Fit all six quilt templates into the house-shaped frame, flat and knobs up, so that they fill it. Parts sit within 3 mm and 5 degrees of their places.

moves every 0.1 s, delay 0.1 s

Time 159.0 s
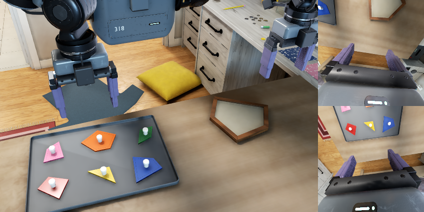C539 R461598369500600500594500533094e447536443 L574598405500600499594500533094e558538480

hold
R500498500 L500498500
R500492500e500492500 L500492500e500492500
R500484500e501483500 L500484500e501483500
R500478499e500479500 L500478499e499479500
R500475500e495479498 L500474500e496480499
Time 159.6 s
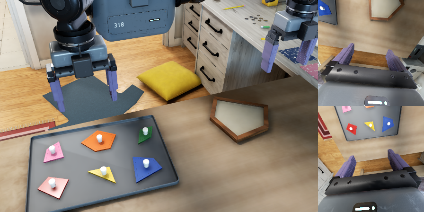C539 R461592369500600500594500533094e446532443 L574592405500600499594500533094e557534480

R500475500e495479498 L500475500e497480499
R500477500e498479499 L500478500e500479500
R500481500e501480500 L500481500e500480500
R500480500e500480500 L500479500e500480500
R500479500e500479500 L500479500e500479500
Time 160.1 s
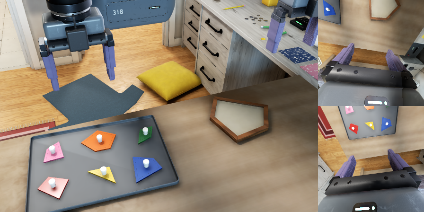C539 R461579369500600500594500533094e445520443 L574580405500600499594500533094e556523479

R500479500e500478501 L500479500e500479500
R500483500e503480501 L500483500e501480500
R500489500e506484502 L500489500e505483501
L500496500e504492501
Le501498500
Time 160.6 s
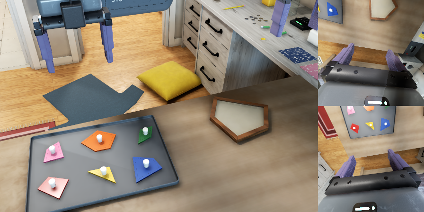C539 R461570369500600500594500533094e446509443 L574571405500600500594500533094e557511480

hold
hold
hold
B500499500
B500492500
B500481500
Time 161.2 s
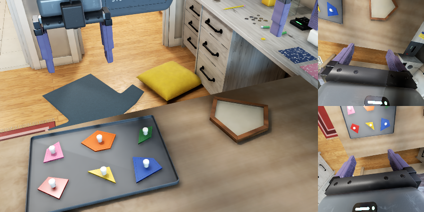C539 R461571369500600500594500533094e447509443 L574571405500600500594500533094e558511480

B500469500
B500458500
B500450499
B500443499
B500439500
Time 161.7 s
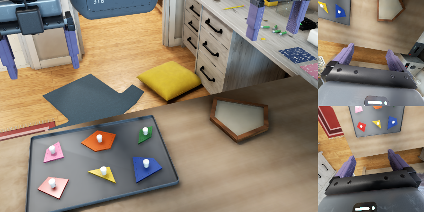C539 R444571363500600500594500533094e429509437 L556571399500600500594500533094e540511473

B500437500
B500437499
B500440499
B500445500
B500452500
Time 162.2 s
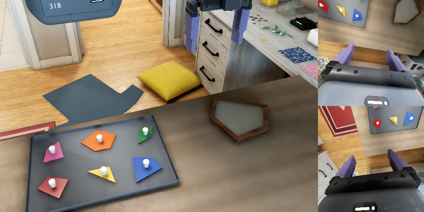C539 R410571351500600500594500533094e396509426 L523571387500600500594500533094e507511462

B500460500
B500470500
B500482500
B500493500
hold
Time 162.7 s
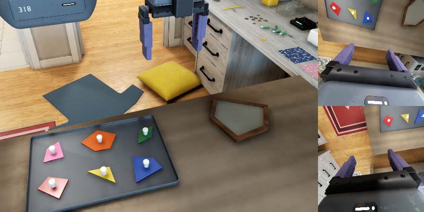C539 R391570345500600500594500533094e377509419 L504571381500600500594500533094e488511455

hold
hold
hold
L496504500500501500460
L491509500500501500460
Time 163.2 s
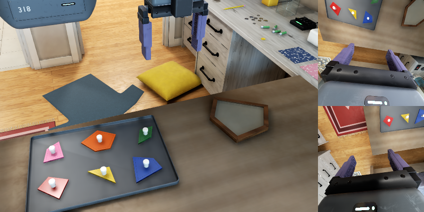C539 R391571345500600500594500533094e377509419 L504571381500600500594500533094e488511455

L482518499500503500460e509497507
L474525498500504500500e509496508
L468531499500505500500e511502503
L465536499500505500460e512509498
L464538498500505501460e509513493
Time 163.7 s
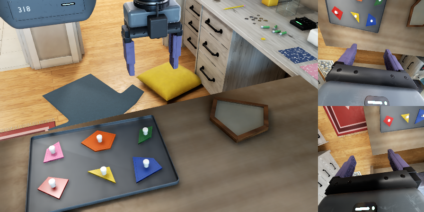C539 R391570345500600500594500533094e377509419 L492582380501600500596499527073e493511457

L464538498500506501500e506517489
L465538499500506500500
L465539499500506500500
L465539498500506501500
L464539498500505501500
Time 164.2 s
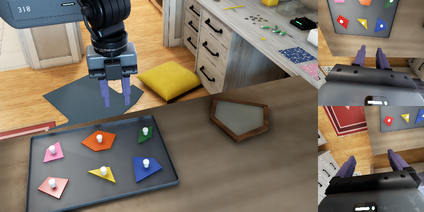C539 R391571345500600500594500533094e377509419 L470606379500600500599500515033e494522449

L464538499500505500500
L465538498499506500500
L465538498499506500500
L465539499500505500500
L465538498500505501500
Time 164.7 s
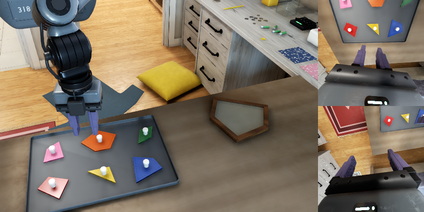C539 R391571345500600500594500533094e377509419 L453626379500600500600499505033e487532441

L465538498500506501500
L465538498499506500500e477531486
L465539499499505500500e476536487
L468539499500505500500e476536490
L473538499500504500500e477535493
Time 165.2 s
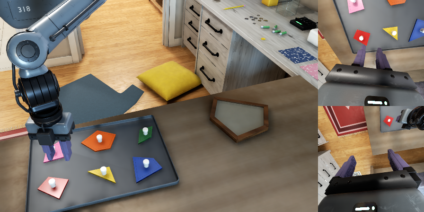C539 R391571345500600500594500533094e377509419 L433647378500600500600500495033e474549433

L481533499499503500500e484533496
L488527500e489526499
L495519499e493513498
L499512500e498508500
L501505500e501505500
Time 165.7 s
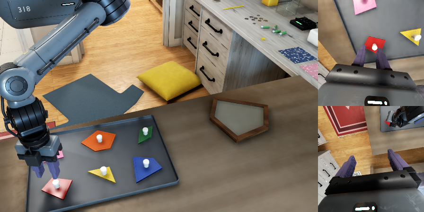C539 R391571345500600500594500533094e377509419 L423664377500600500600500490033e465564431

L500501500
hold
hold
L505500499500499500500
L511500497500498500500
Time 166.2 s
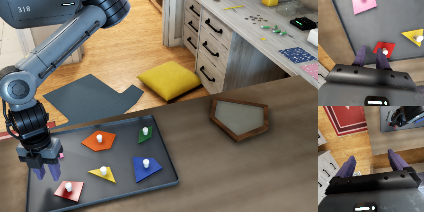C539 R391571345500600500594500533094e377509419 L423665377500600500600500491033e465565431

L518500495500496500500
L521501495500495500500
L517502496500496500500
L510502498500497500500
L504501499
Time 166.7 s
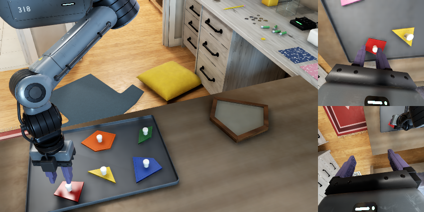C539 R391571345500600500594500533094e377509419 L432666375500600500600500498033e471566431

hold
hold
L501500500
L503500499
L505500498
L506500498
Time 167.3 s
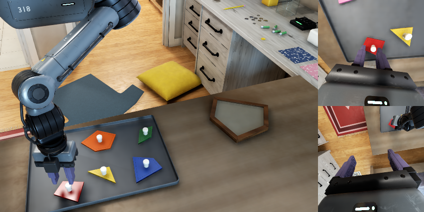C539 R391571345500600500594500533094e377509419 L434666375500600500600500498033e472566431

L505501499
L503501499
hold
hold
hold
L500503500
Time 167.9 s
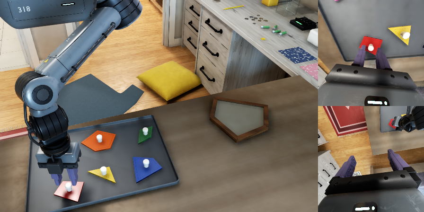C539 R391571345500600500594500533094e377509419 L436666374500600500600500499033e473566431

L499506500
L499511501
L500514500
L500512500
L500508500
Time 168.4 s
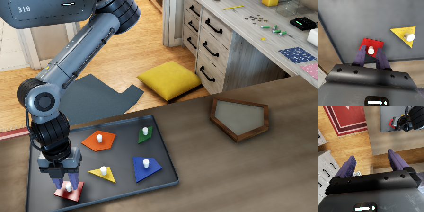C539 R391571345500600500594500533094e377509419 L436672374500600500600500498033e472569431

L501504500
hold
hold
L500500500501500500467
hold
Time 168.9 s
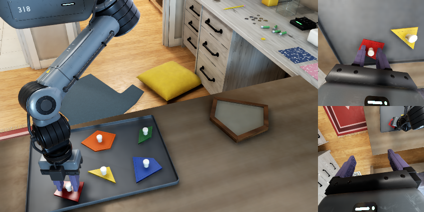C539 R391571345500600500594500533094e377509419 L436673374500600500600500498033e471571431

L499500500500500500500
hold
L500500500
hold
hold
hold
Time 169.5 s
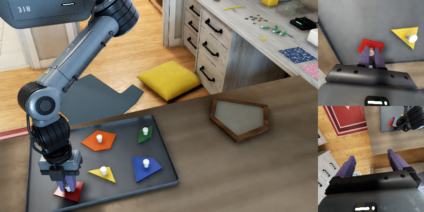C539 R391571345500600500594500533094e377509419 L436673374500600500600500498015e470571431

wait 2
L500494500
L500487500
L503477501500502500500
L507472504500504500500
L518478509500510500500
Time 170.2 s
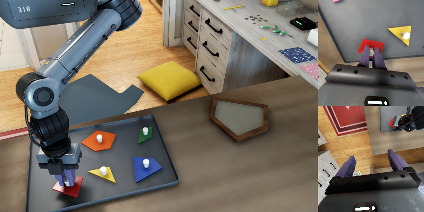C539 R391571345500600500594500533094e377509419 L436666375500600500600500496015e473567431

L528487516501517500500e535478507
L538494521501522500500e541480511
L543498524500525500500e545483515
L546500526500527500500e544484518
L547500526501528500500e540483520
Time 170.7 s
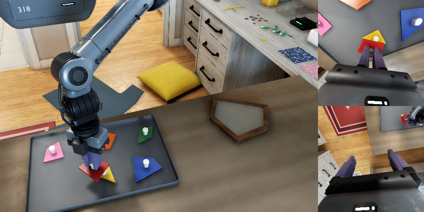C539 R391570345500600500594500533094e377509419 L455661385500600500591500459015e493556436

L546500526501527500500
L546500526500527500500e540494525
L546500526500527500500e540497528
L546500526500527500500e538500530
L546500525500528500500e537504532
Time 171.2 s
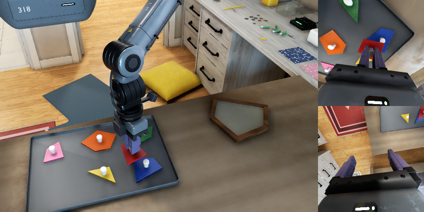C539 R391571345500600500594500533094e377509419 L482661400500600500558500418015e515551449

L547500525500528500500e535507534
L546500526500527500500e532507536
L546500526501527500500e529509537
L547500526500528499500e525507537
L547500526500528500500e523507539
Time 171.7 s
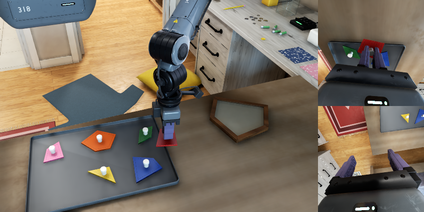C539 R391571345500600500594500533094e377509419 L510661416500600500503500400015e537555474

L546500525500528500500e520507539
L546500526500527500500e516508537
L546500526500527500500e514506537
L547500526500528499500e511504535
L546500525500528499500e509506533
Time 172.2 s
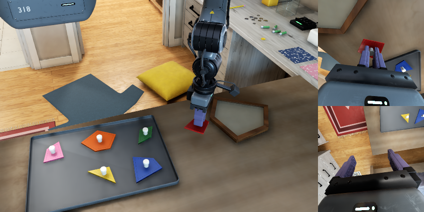C539 R391571345500600500594500533094e377509419 L536661430500600500451500413015e546558495

L545500526500528500500e507507532
L546500526500528500500
L547500526500528500500
L547500525500527500500
L546500525500527500500
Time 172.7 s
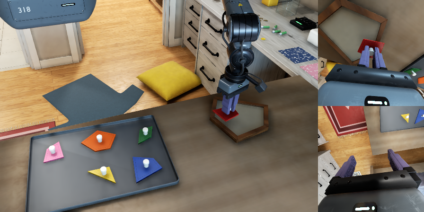C539 R391571345500600500594500533094e377509419 L560661443499600500416500445015e549560508

L545500526500528499500
L544500525500527499500
L537501521500522500500
L528504515500517500500e501507502
L517508509500510499500e500509500
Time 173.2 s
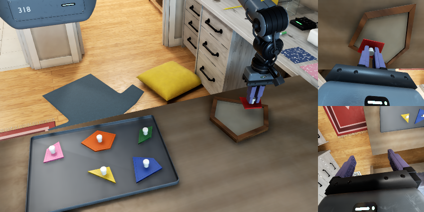C539 R391571345500600500594500533094e377509419 L584661457499600500400499492015e549563514

L507512504500504499500
L502514501500502500500
L500514500
L500511500
L500507500
